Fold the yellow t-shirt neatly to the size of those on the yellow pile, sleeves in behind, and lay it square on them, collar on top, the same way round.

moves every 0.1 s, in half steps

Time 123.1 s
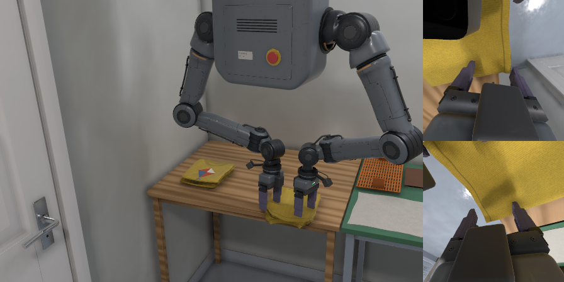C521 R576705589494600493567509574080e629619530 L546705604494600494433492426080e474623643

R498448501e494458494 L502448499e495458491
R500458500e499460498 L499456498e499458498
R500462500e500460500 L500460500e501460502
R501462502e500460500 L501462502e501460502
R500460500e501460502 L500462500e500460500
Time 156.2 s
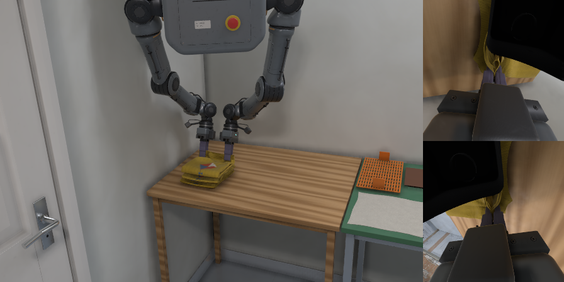C521 R511699698485593466537537585007e552606648 L483699710486593466463463415008e452600668

R495500491 L495502491
R494502490 L494502490
R496502489 L494502490
R497502490 L494502490
R497502490 L493502492
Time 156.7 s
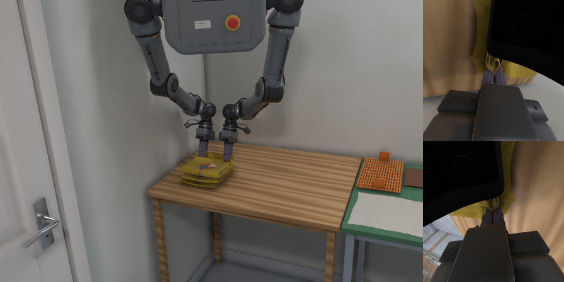C521 R510699696485593466537537585007e552606646 L482699709486593466463463415008e451601666

L494502494
hold
hold
hold
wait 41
R499500494 L498498497
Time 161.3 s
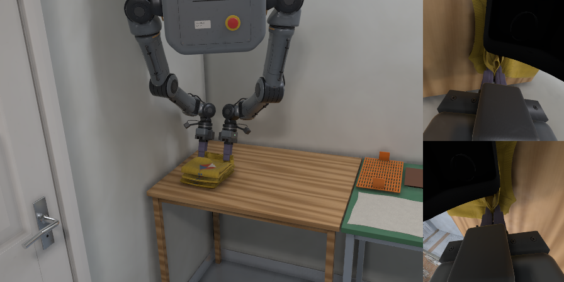C521 R510699696485593466537537585007e552606646 L482699708485593466463463415008e450601666

R499496494 L498494497
R498490492502500499500 L497490495503500501500
R499486494 L498484497504500500500
R497482495503500498500 L499482494503500498500
R497476495505500497500 L500478496503500498500
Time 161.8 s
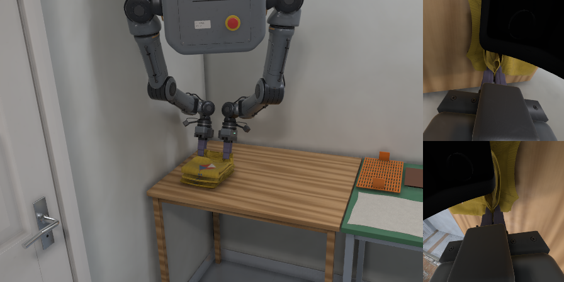C521 R510695695486594468538535586007e551607642 L481695707486594468463465414008e449603660

R498474492505500497500 L497474495505500497500
R495472491503500498500 L495472491505500497500
R494468490505500497500 L496468489506500499500
R495468487508500498500 L496466489506500499500
R495468484508500498500 L494468485505500497500
